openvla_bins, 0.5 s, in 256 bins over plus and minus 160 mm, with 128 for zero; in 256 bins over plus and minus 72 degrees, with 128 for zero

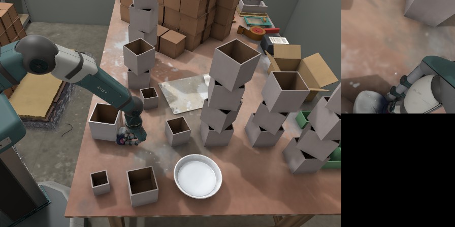R -183 113 1095, -66 43 62, 74 54 41, 0, tips 11 35 124, 23 45 124, 5 49 126. Base. Camera 1709, 8 -67 -74

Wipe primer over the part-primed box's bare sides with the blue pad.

136 112 141 128 128 128 0 128 128 128 128 128 128 128 128 128 128 128 128
